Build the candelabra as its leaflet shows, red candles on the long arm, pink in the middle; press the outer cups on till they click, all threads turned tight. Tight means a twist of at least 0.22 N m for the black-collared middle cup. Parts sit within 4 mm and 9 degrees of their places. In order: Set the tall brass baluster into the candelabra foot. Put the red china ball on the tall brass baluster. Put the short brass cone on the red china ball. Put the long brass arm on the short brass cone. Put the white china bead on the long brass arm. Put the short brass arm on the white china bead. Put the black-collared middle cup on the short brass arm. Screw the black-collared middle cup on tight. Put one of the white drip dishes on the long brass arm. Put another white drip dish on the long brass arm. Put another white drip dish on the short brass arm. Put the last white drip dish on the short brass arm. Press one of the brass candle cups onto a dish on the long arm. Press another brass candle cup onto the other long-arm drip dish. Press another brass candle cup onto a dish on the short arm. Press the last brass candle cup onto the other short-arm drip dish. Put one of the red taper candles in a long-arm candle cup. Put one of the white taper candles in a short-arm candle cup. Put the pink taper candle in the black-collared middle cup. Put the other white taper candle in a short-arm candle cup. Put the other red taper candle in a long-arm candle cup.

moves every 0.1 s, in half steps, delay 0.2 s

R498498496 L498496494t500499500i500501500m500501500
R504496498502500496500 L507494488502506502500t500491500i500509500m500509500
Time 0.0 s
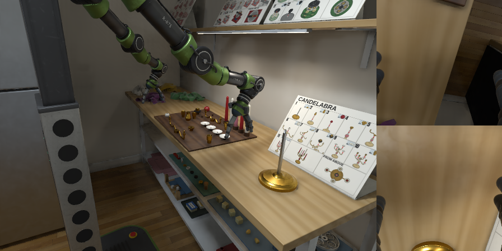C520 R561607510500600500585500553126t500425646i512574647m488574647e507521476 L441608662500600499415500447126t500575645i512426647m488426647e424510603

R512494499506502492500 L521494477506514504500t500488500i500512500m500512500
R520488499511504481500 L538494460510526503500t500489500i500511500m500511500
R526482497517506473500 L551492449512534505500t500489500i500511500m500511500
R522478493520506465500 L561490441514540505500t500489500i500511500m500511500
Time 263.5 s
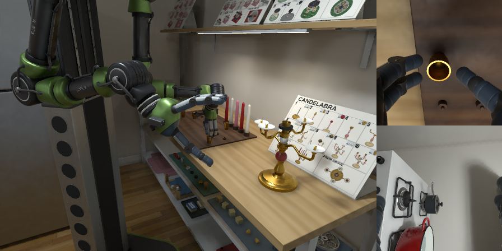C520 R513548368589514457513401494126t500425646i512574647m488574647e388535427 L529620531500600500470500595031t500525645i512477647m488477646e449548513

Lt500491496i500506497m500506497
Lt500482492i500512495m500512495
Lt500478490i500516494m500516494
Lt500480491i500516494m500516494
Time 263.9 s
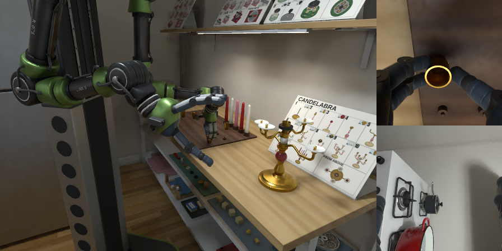C520 R513548368589514457512401494126t500425646i512574647m488574647e388535427 L529622531500600499470501595020t500519644i512482646m488482645e450548513

Lt500480491i500518493m500518494
hold
hold
L500498500
L498488500
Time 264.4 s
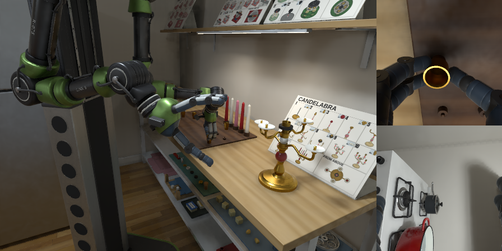C520 R513548368589514457513401494126t500425646i512574647m488574647e388535427 L529622531500600499470501595018t500517643i512483645m488482646e450548513

L498478500
L498470500
L500470500
L500478500
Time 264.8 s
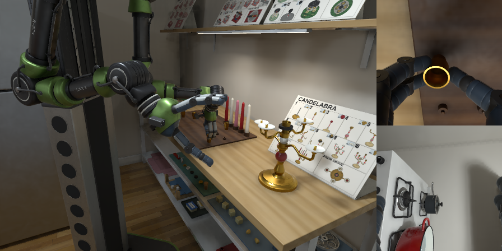C520 R513548368589514457513401494126t500425646i512574647m488574647e388535427 L529619531500600499470501595018t500517643i512483646m488482646e449548513

hold
L498494500
hold
hold
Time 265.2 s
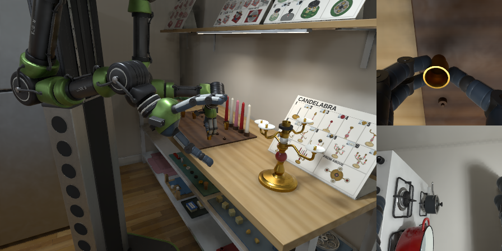C520 R513548368589514457513401494126t500425646i512574647m488574647e388535427 L529616531500600499470501595018t500517643i512483646m488482646e449547513

hold
L509488485500506500500
L518474469500516500500
L535454444500528498500t500481492m500519492
L544440428500538498500
L552430413498544500500
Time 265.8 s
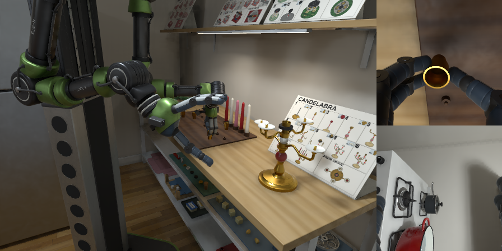C520 R513548368589514457513401494126t500425646i512574647m488574647e388535427 L531614528500600500475500597018t500517643i512483646m488482646e450548514

L557426409498546500500
L559424405498548500500
L559424407498548500500
L557422407496548500500
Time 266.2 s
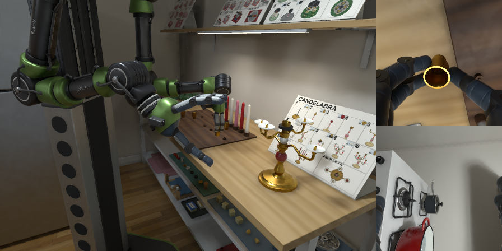C520 R513548368589514457513401494126t500425646i512574647m488574647e388535427 L540602514500600499500501600018t500517643i512483645m488482646e456548515

L557424407496548500500
L557422405496550500500
L557422405498550500500
L557422405498548500500
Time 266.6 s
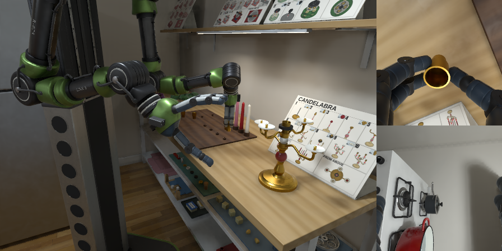C520 R513548368589514457513401494126t500425646i512574647m488574647e388535427 L550589498500600498529502596018t500517643i512483645m488482646e467548511

L557424407498548500500
L557424407498548500500
L557422407498548500500
L557422407496548500500
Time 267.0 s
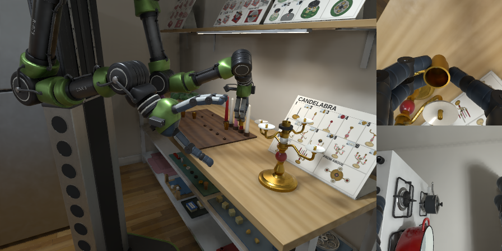C520 R513548368589514457513401494126t500425646i512574647m488574647e388535427 L560577481498600498555503584018t500517643i512483645m488482646e479546504

L557422407496548500500
L557424405498550500500
L557426405498550498500
L559436401498548500500
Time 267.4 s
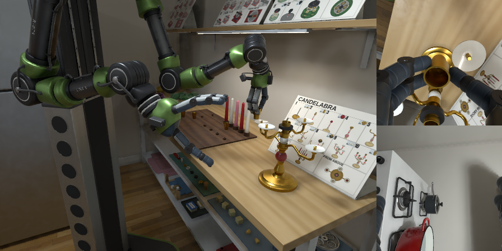C520 R513548368589514457513401494126t500425646i512574647m488574647e388535427 L570564465497600497576504564018t500517643i512483645m488482646e492541495

L563450399498548500500
L566470392498548500500
L568492390498546500500
L568518390498542500500
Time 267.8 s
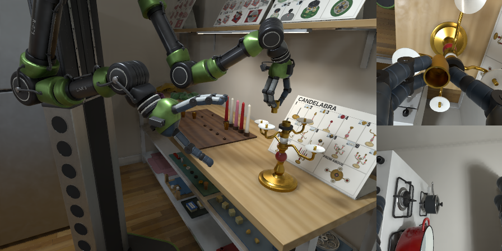C520 R513548368589514457513401494126t500425646i512574647m488574647e388535428 L581554448496600498592505540018t500517643i512483645m488482646e503532484

L566542392496538500500
L561562403496532500500
L552572415496526498500
L539568434498518498500
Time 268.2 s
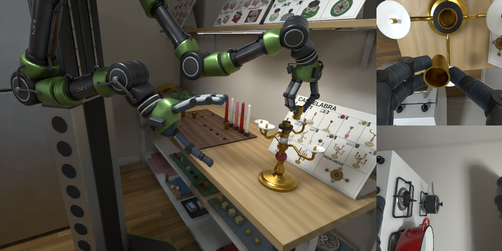C520 R513548368589514457513401494126t500425646i512574647m488574647e388535428 L593557429494600499599506516018t500517643i512483645m488482646e513522475

L526554455498512498500
L515532475
hold
L500504500
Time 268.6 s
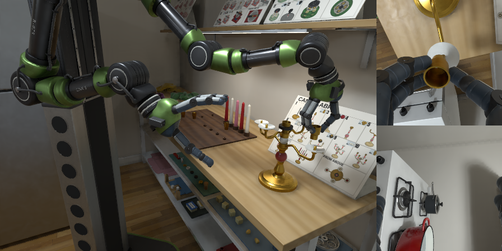C520 R513548368589514457513401494126t500425646i512574647m488574647e388535428 L600568418493600499600507505018t500517643i512483645m488482646e517515470

hold
hold
hold
hold
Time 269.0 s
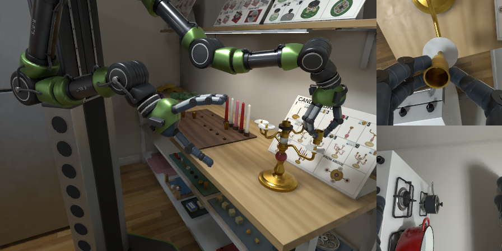C520 R513548368589514457513401494126t500425646i512574647m488574647e388535428 L600569417494600498600506504018t500517643i512483645m488482646e517515470

L498498504
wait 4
L498502504t500482493m500519491
L496508504
L496512504
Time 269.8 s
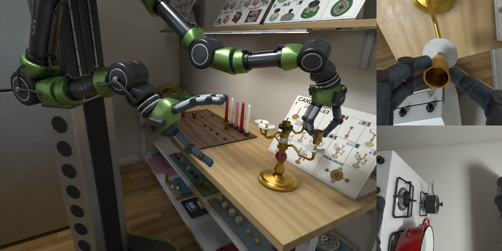C520 R513548368589514457513401494126t500425646i512574647m488574647e388535428 L600569417494600498600506504018t500517643i512483645m488482646e517515470

L496512504500500498500
L498512504
L498512502
L498512502
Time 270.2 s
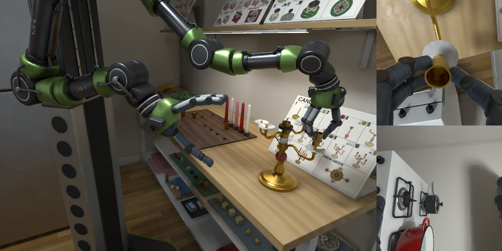C520 R513548368589514457513401494126t500425646i512574647m488574647e388535428 L600571417494600498600506504018t500518644i512484645m488483645e517516470

L498512502
L498512502
L498512502
L498510502
